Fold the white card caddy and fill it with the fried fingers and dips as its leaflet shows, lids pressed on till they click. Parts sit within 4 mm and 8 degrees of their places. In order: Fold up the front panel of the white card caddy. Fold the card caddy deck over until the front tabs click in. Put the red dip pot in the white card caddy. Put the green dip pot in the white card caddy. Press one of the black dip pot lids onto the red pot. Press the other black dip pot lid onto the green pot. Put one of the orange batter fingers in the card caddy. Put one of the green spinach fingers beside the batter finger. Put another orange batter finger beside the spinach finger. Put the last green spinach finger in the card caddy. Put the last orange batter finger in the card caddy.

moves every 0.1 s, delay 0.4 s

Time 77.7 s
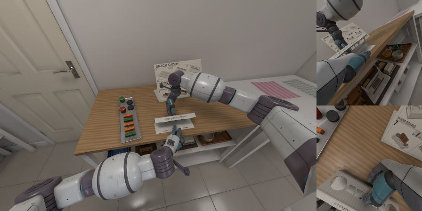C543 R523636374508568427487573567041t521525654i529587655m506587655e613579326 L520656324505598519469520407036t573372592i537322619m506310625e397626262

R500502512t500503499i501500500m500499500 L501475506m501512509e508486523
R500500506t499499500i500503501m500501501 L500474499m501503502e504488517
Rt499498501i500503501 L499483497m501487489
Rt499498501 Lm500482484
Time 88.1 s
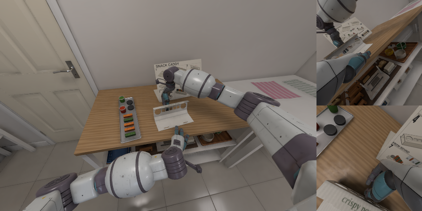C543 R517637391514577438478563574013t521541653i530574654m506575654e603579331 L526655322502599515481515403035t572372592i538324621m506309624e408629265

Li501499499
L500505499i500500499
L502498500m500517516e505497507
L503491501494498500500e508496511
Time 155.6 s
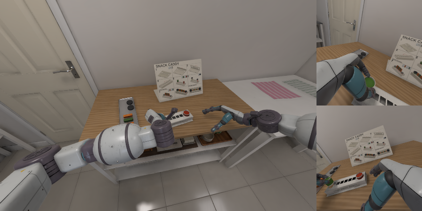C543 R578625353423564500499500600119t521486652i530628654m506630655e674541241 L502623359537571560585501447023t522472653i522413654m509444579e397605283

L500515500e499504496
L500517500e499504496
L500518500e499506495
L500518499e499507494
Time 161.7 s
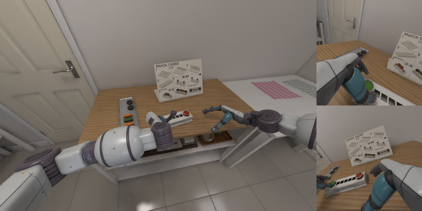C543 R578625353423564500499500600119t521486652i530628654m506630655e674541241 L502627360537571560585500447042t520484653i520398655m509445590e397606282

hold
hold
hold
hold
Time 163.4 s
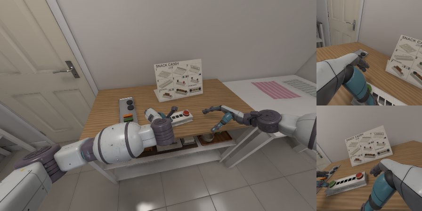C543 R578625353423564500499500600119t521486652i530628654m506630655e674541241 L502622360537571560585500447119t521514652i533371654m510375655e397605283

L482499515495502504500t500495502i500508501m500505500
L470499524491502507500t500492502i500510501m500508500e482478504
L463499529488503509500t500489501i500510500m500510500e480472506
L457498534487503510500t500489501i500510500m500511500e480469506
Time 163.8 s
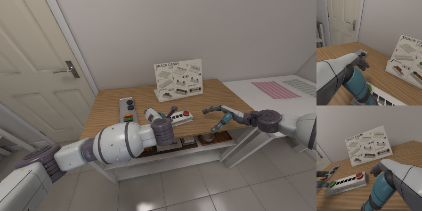C543 R578625353423564500499500600119t521486652i530628654m506630655e674541241 L502622360537571560585500447119t521514652i534370654m509370655e397605283

L455499535486503510500t501491500i500510500m500511500e483470506
L455498536486504511500i500510500m500511500e486470507
L455498536486504511500t500498498i500511500m500511500e490471508
L455499536486504511500t500495499i500511500m500511500e493472509
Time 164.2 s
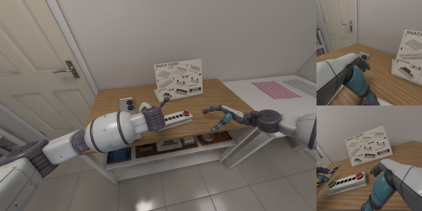C543 R578625353423564500499500600119t521486652i530628654m506630655e674541241 L489622369531582548583501444105t521506653i534383655m509379655e391597284

L455500536487503511500t500492500i500504500m500511500e497473511
L456500536487503511500t500490500i500504500m500505500e501475512
L458501536488503510500t500489500m500504500e505477513
L461505536489503509500t500499500e509482513
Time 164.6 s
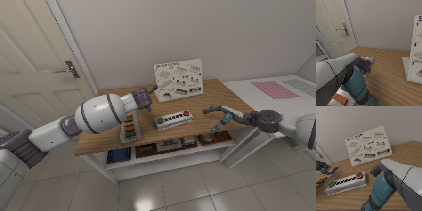C543 R578625353423564500499500600119t521486652i530628654m506630655e674541242 L471623383520594529579502439082t522497653i534396655m509393655e385585287

L466510535491502508500t500496500i500504499m500504499e512488513
L473514534494501506500t500499500i500501500m500501500e515493513
L479518533496501504500t499500500e517498512
L485519529t500497500i500501500m500501500e517502510
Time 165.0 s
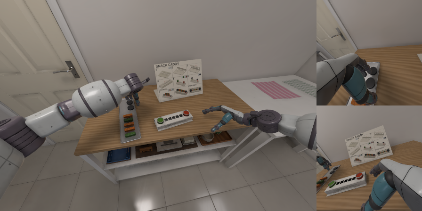C543 R578625353424564500499500600119t521486652i530628654m506630655e674541241 L453624397508599510576500435064t522486653i534401655m509401655e385575292

L490519524500500502500t500498500i500499500m500499500e515504507
L495513514t500498500i500501500m500500499
Lt500498500i500499500m500499500
hold
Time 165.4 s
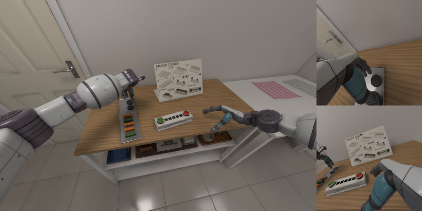C543 R578625353424564500499500600119t521486652i530628654m506630655e674541241 L442630410501600499574499433062t521485653i534403655m509403655e391571298

hold
hold
hold
L501501500
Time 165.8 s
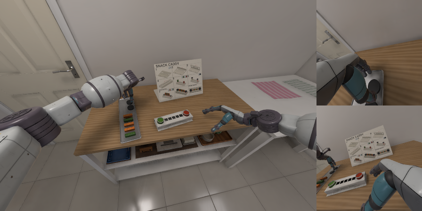C543 R578625353423564500499500600119t521486652i530628654m506630655e674541241 L440634415500600499575500433060t521483653i534403655m509403654e396572300

L501501500
hold
hold
hold
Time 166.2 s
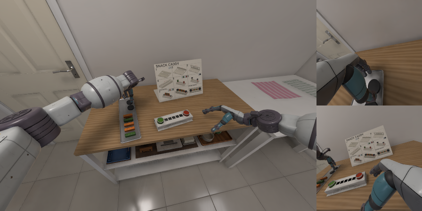C543 R578625353423564500499500600119t521486652i530628654m506630655e674541241 L440634415500600500575500433059t522482653i534403655m509402654e396572300

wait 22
L501507498
L502513497
L502518497
L501516500
L500511500
hold
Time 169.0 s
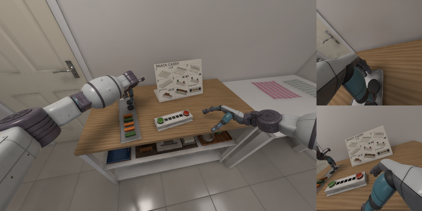C543 R578625353423564500499500600119t521486652i530628654m506630655e674541241 L440635415500600500575500433059t522482653i534403655m509402654e396573300

Lt500497500i500503500m500503500
Lt500493500i500507500m500507500
Lt500490500i500510500m500510500
Lt500497500i500501500m500501500
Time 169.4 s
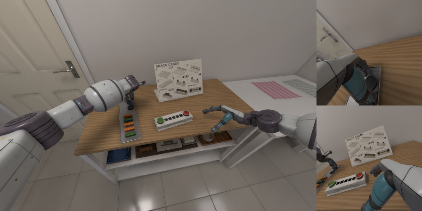C543 R578625353423564500499500600119t521486652i530628654m506630655e674541241 L441640414500600500575500433059t521482653i534403655m509402654e397576299

Lt501492499i500502499m500502499
Lt501488498i499504499m500504499
Lt501486498i499506499m500506499
hold
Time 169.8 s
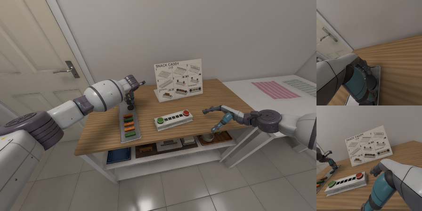C543 R578625353423564500499500600119t521486652i530628654m506630655e674541242 L441640414500600500575499433050t521479653i534409655m509409655e397576299

Li500505500
Lm500505499
Lt501488498
Li499506499
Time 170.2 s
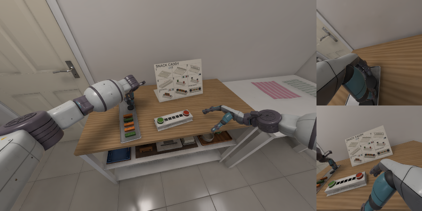C543 R578625353423564500499500600119t521486652i530628654m506630655e674541242 L441640414500600500575500433044t521474653i533411654m509411654e397576299

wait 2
L499496500
L499487500
L500472501e495485502
L503462499500501500500e494480503
L514461495500502500500e497481504
L528468489500503500500e501487504
L542481484500505500500e507495505
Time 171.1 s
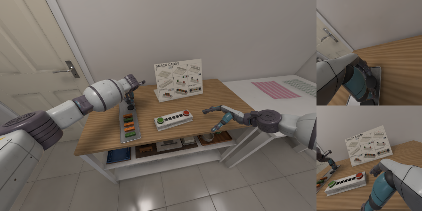C543 R578625353423564500499500600119t521486652i530628654m506630655e674541241 L441638414500600500575500433043t522474653i533411655m509411654e396575299

L549493481499506500500e511501506
L553501479499506500500e515504507
L554502479499506500500e518505508
L555499479499507500500e519504508
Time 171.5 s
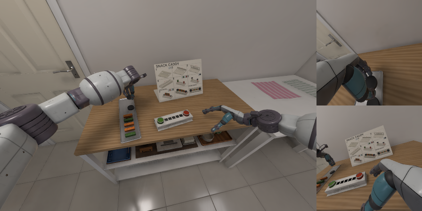C543 R578625353423564500499500600119t521486652i530628654m506630655e674541242 L446624412500600501573500432043t522474653i533411655m509411654e395568301

L553501478499507500500e520505508
L553500479500506500500e522504509
L553501479500506500500e524504509
L554501478499507500500e526504509
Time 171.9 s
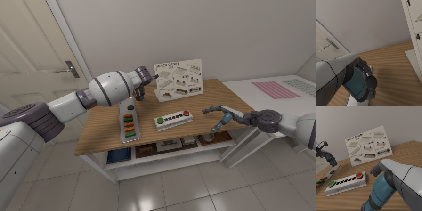C543 R578625353423564500499500600119t521486652i530628654m506630655e674541241 L467622404500600501567501426043t522474653i533411655m509411654e400569303

L554500478499507500500e527503509
L554500479499506499500e529503509
L553501479499506499500e531504509
L553500479499506500500e532503508
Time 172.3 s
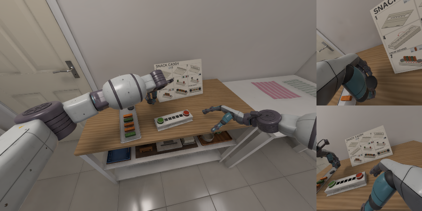C543 R578625353423564500499500600119t521486652i530628654m506630655e674541241 L488622395500600501560501420043t522474653i533411655m509411654e409571307

L553501478500507500500e533503508
L554500479500507500500e534499508
L550502480500506500500e532487510
L540506484500504499500t500488499m500506499e525488507
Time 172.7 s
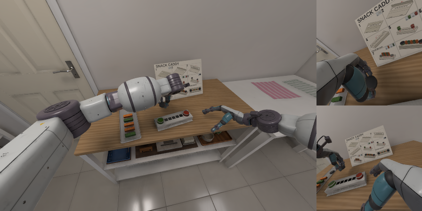C543 R578625353423564500499500600119t521486652i530628654m506630655e674541241 L510622386500600500552500415043t522474653i533411655m509411654e421573310

L526511490500503499500e517497503
L512510495
L503504499
hold
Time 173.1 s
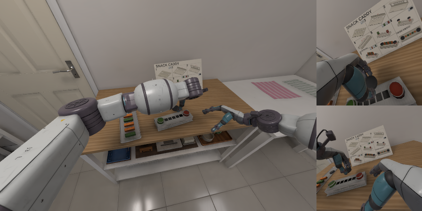C543 R578625353423564500499500600119t521486652i530628654m506630655e674541241 L532622377500600500544500410043t522474653i533411655m509411654e435571314

R500500500
hold
hold
hold
